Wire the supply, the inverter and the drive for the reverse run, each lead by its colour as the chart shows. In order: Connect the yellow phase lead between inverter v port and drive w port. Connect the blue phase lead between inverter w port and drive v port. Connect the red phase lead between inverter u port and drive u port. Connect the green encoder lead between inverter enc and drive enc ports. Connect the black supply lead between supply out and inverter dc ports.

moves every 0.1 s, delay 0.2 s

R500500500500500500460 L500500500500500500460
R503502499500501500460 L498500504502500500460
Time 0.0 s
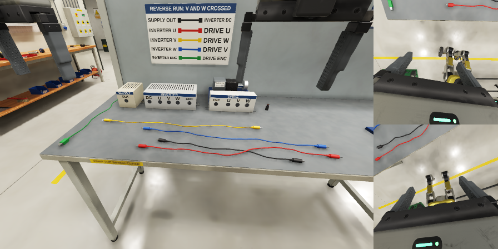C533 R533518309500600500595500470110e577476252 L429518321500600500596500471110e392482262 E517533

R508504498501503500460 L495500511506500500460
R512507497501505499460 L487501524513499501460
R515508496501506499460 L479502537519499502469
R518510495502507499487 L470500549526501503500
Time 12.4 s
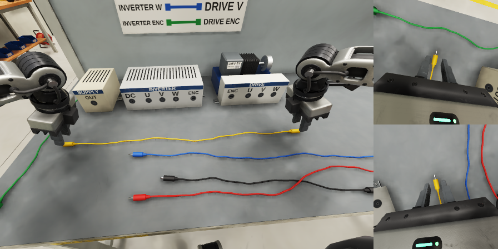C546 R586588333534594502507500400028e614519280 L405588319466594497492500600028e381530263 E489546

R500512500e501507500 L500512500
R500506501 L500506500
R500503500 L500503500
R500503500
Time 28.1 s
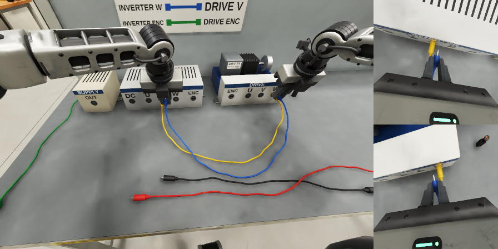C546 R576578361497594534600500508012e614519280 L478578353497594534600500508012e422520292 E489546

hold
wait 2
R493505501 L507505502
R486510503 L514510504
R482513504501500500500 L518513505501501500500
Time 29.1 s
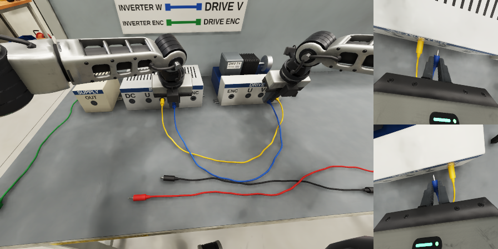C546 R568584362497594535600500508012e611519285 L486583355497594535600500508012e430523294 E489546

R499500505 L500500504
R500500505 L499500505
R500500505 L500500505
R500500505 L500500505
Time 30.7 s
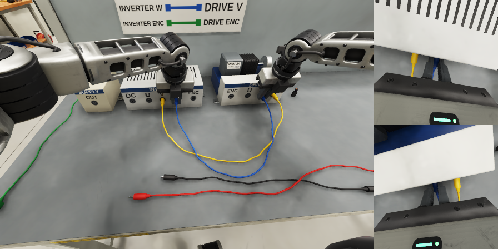C546 R567584368497594534600500508012e606518291 L486584362497594533600501508012e436525295 E489546

R500500498501500500500 L500499498
R500500498
hold
hold
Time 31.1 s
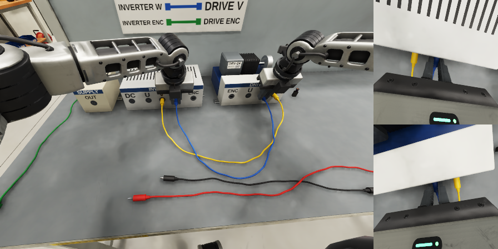C546 R567584367497594535600500508012e607518289 L486584360498594535600500508012e434525294 E489546

R500500499499500500516 L500499499500500500516
hold
hold
L500500501
R500500501
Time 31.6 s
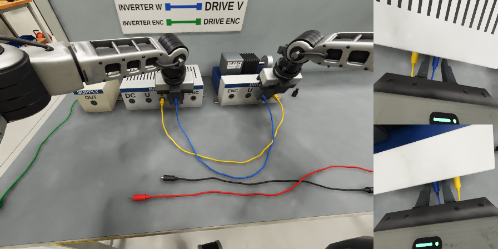C546 R567584367497594535600500508028e607518289 L486584360498594535600499508028e434525294 E489546

hold
hold
hold
R500496498500503500500 L500496498500497500500
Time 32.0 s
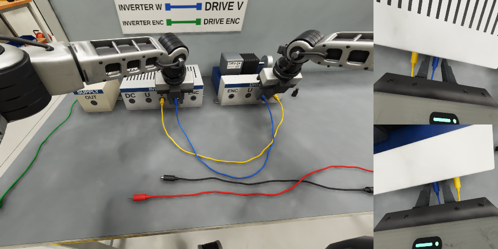C546 R567584368497594535600500508028e607518289 L486584361498594535600500508028e434525294 E489546

R501492495500507500500 L500492495500493500500
R504487491500512500500 L500488490500489500500
R508485486500517500500 L499486485499485500500
R515487482500519500500 L497487480499483500500
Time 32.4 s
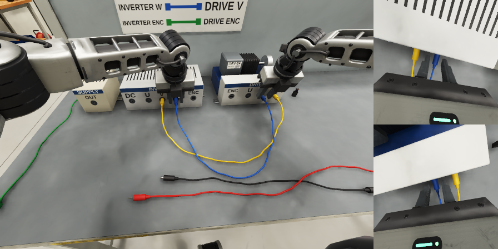C546 R568581365501594535600500498028e608517288 L486581358494594534598499517028e434522294 E489546

R521491478500519500500 L495490476500482500500
R528495475500519500500 L493495472500482501500
R532498472500519500500 L492498469500482501500
R534500471500519500500 L492500467499482500500
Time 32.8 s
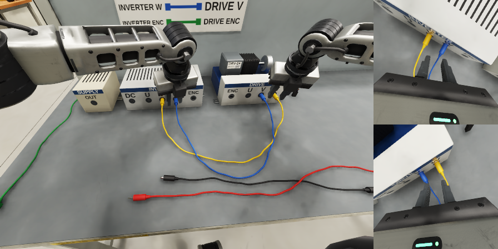C546 R577576356510594533595500470028e614518280 L484576348486594532591500542028e431518293 E489546

R535501471500519500500 L491500467499482500500
R535500471499519500500 L492500467500482500500
R535501470499519500500 L492501466500482500500
R535502470499519500500 L492501466499482500500
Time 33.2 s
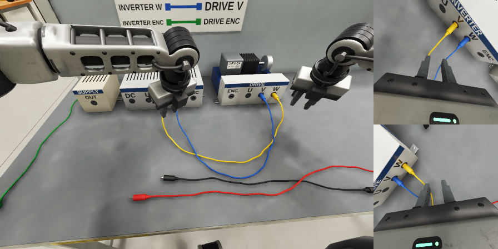C546 R592576344519594529583500444028e620524267 L481576334478594527576500565028e427516292 E489546

R535502470500519500500 L491502466499482500500
R535502470500519499500 L491503466500482500500
R535503470499519499500e503519472 L492503465500482500500
R535504470499519500500e502519472 L492504465499482500500
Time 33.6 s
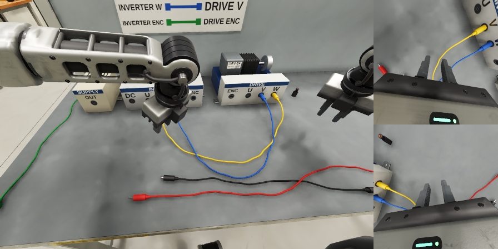C546 R607577331526594523564500423028e624531254 L477577319472594520557499582028e423516291 E489546

R535504470500520500500e500518473 L492505465499482500500
R536505468500520500500 L491505465500482500500
R535505469500519500500 L491505465500482500500e495491497
R535506469499519500500 L492506464499482500500e498487497
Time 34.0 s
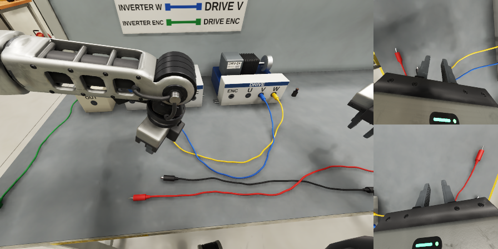C546 R622579318531594514539501408028e624539242 L474579304468594512533499594028e420517291 E489546

R535506469499519499500 L492506464499482500500e498494498
R535507468500519499500 L492507465500483500500e495502499
R533507469500518500500e497500478 L492507467500483500500e495504499
R526506476500514500500 L494506473499487500500e496503499
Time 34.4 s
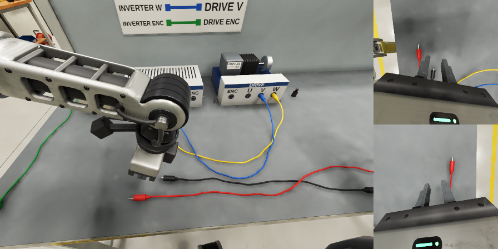C546 R637582304534594504512500401028e622545231 L470582289466594503507499600028e419514290 E489546

R518504484500510500500 L496504482499491500500
R509501492 L498502491
R503500497
L500500500500500500500
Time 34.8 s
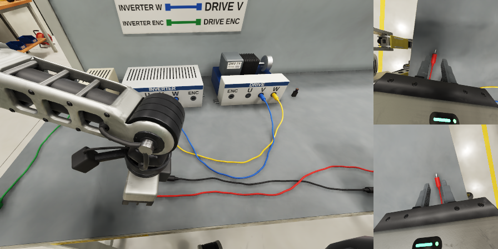C546 R646583296534594499496500400028e622544226 L468584280466594498493500600028e417515289 E489546

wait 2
R500506500 L500505500
R501512499 L500512500
R501518499 L500518500
R501521499 L500520500
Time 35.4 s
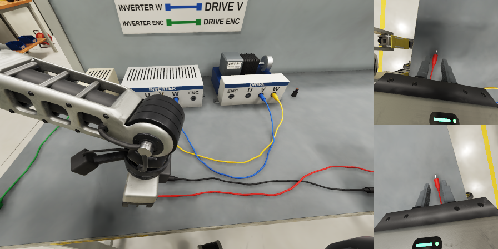C546 R646585296534594499496500400028e622544225 L468585280466594498493500600028e418516290 E489546

R501518499500499499500e499502498 L501517500
R500512499e499503500 L501511500
R499506500500500500500e499503500 L500506500
R500503500 L500504500
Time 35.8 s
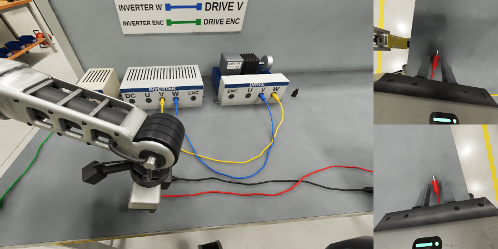C546 R646593296535594499497500400028e621544224 L469593280466594498493500600028e419521291 E489546

hold
hold
R500502500500500500472 L500502500500500500472
hold
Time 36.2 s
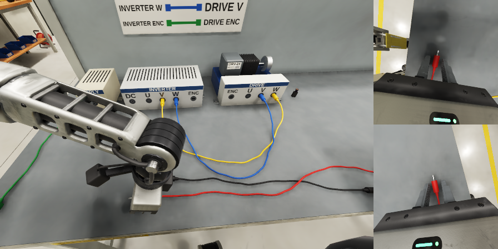C546 R646594296535594499497500400028e621545225 L469594280466594498493500600028e419521291 E489546

hold
hold
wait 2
R500493503500496501500 L499494503500503500500
R499481506500492501500 L499484506500507500500
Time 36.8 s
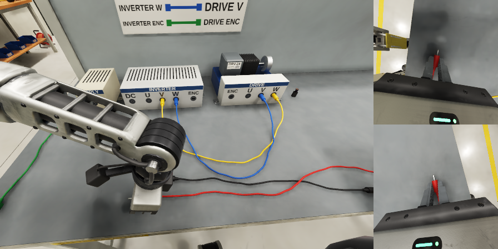C546 R646594296535594499497500400012e621545225 L469594280466594498493500600013e419521291 E489546

R497468512500487500500e503494507 L499470511500511500500
R493462517499484500500e504495511 L498463517500514500500
R485469524499482500500e505493516 L497469524500517500500
R476481529500481500500e505491519 L495479530500518500500
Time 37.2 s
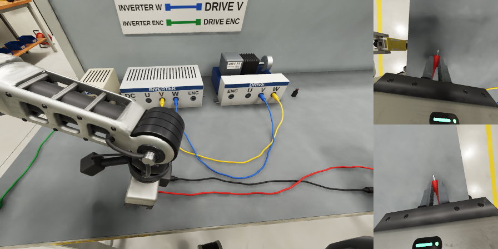C546 R645584300534594504511500401012e622543227 L468584284466594502505500600013e417514289 E489546

R468492534500481500500e504492523 L493490536500518500500
R464498537500481500500 L492496540500517500500
R463501538500481500500 L493500541500517501500
R463502536500481500500 L493501540501518500500
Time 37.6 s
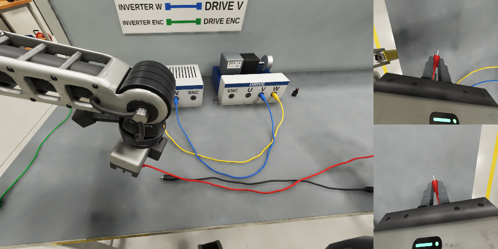C546 R634577313532594513538500408012e624539237 L466577297468594510531500595013e412511287 E489546

R463501534501481500500 L493501537501518500500
R463500532501481501500 L493501534500518500500
R463501529500481501500 L493501532500518500500
R464501527500481500500 L494501531501518500500
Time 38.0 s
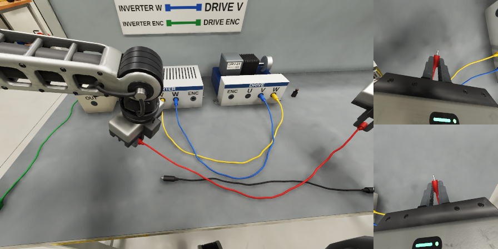C546 R618578328527594521563500422012e625533249 L463577314471594518554500584013e410513286 E489546

R464500525500481500500 L493500529501518500500
R463500523500481501500 L493500527500518500500
R464500523500481501500 L494500525500518500500
R464501522500481500500 L494500525500518500500
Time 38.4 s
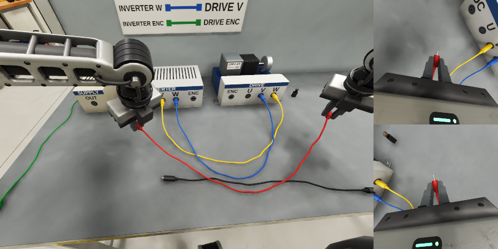C546 R602578339520594528582499443012e623528261 L460578327477594526575500567013e407514284 E489546

R464501521500481500500 L494501524500518500500
R464500520501481500500 L494501523500518500500
R464500519501481500500 L494500522501518500500
R464500519500481501500e487490524 L494500521501518500500
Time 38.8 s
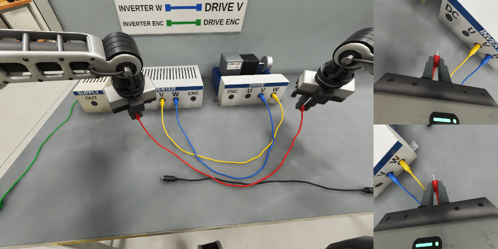C546 R586578349511594532595499468012e619524272 L457578338485594530590500544013e404515284 E489546

R465501519500481501500e486487523 L495500521500517500500
R466500517500482500500e486492522 L495500520500516500500
R473500513500486500500e488496518 L496500515500513500500
R481501509500491500500e491498513 L497501510500509500500
